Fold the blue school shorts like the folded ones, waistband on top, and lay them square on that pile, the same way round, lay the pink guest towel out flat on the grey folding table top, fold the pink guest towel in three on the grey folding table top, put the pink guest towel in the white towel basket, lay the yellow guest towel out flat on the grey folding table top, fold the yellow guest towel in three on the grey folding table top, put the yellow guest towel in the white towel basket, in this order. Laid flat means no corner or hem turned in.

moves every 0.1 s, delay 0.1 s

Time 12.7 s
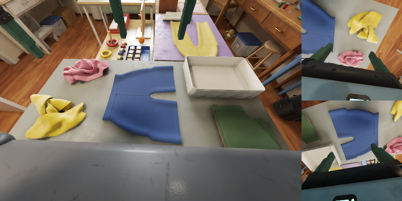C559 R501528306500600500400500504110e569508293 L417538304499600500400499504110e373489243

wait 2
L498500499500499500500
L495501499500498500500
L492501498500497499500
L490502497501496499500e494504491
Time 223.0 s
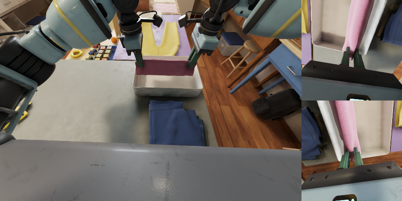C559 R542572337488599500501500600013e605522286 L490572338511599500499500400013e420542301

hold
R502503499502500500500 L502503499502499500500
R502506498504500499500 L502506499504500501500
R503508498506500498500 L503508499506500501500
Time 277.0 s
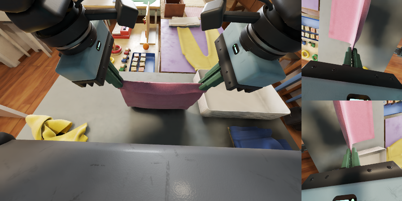C559 R534552291483597518504482598004e619511271 L479552294518597517496518402004e394486270

L500500500499500500500
hold
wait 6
R500500501 L500500501 B499500500
R500500502 B498500500
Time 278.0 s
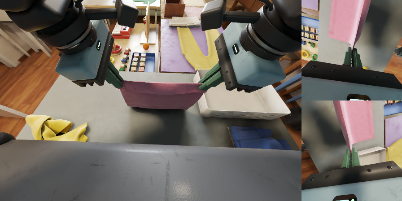C559 R534552291483597518504482598004e619511271 L479552294518597516496517402004e394487270

R500500503 L500500502 B497500500
R500500504 L500500504 B495500500
R500500505 L501501505 B494500500
R500500506 L501500506 B493500500
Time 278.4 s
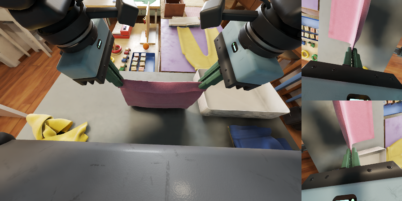C559 R534552293483597518504482598004e619511271 L479552295518597516496517402004e394487271

R500500508 L500500508 B493500500
R500501509 L500500509 B492500500
R500501510 L500500510 B490500500
R501500510 L500500510 B489500500
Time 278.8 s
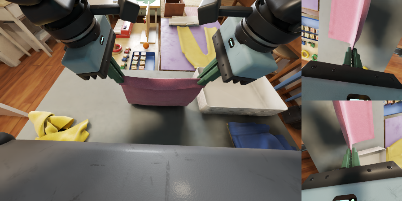C559 R535552296483597518504483598004e619512272 L479552298518597516496517402004e395488272

R501499510 L500500510 B488500500
R500500512e499498501 L501500512 B488500500
R500500513 L501500513 B487500500
R501499514 L500500514 B486500500
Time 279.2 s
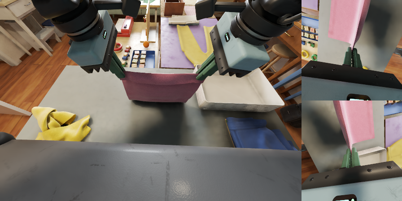C559 R535552301483597518504483598004e618512273 L479552303518597516496517402004e396489274

R501500513 L500500514501499500500 B485500500
R501500514 L501500514 B485500500
R501500516 L501500515 B485500500
R500500516 L500500517e505501504 B484500500
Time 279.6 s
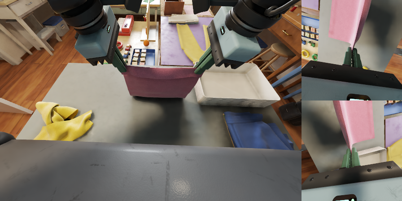C559 R535552307483597518504482598004e617513274 L480552310518597517497518402004e397490276

R500500516 L500500517 B484500500
R501500516 L501500516 B483500500
R501500516 L501500516 B483500500
R501500517 L501500517 B483500500
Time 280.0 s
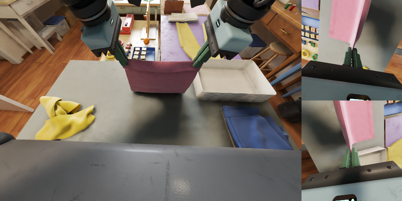C559 R535552314483597518504482598004e615514276 L480552317518597517497517402004e399491278

R500500517 L500500517 B483500500
R500500517 L500501517 B483500500
R501500516 L500500516 B483500500
R501500516 L501500516 B483500500
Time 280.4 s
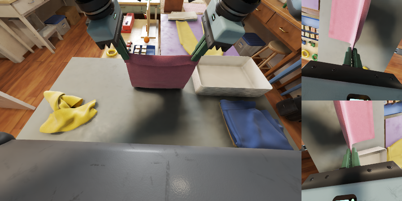C559 R535552322483597518504483598004e613515279 L480552324518597516497517402004e401493281

R501500516 L501500517 B483500500
R501500516e494498504 L500500516e508500504 B484500500
R501500515 L500500515 B484500500
R500500515 L501500515 B485500500
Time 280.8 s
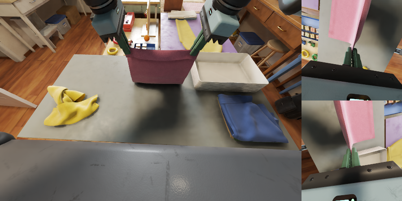C559 R536552329483597518504482598004e610515280 L480552331518597516496517402004e404494283

R500500514 L501500515 B485500500
R501500514 L500500514500500501500 B486500500
R501500513 L500500513 B487500500
R500500512 L501500512 B488500500
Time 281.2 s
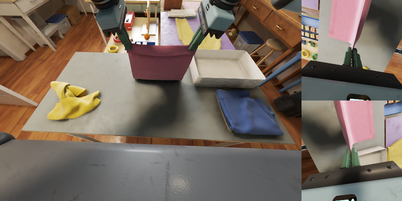C559 R536552335483597518504482598004e608515282 L481552337518597516496517402004e407496285

R500500512 L501501512 B488500500
R500500510 L500500511 B489500500
R501500509 L500500509 B490500500
R501500509 L500500508 B491500500
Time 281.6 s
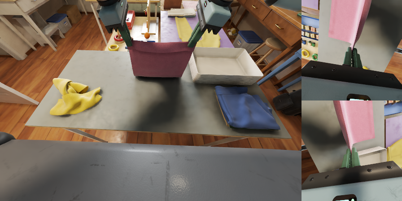C559 R536552340483597518504482598004e605516284 L481552343518597516496517402004e409497287

R500500508 L500501508 B492500500
R500500507 L500500507 B493500500
R500500505 L500500506 B494500500
R500500504 L500500505 B496500500
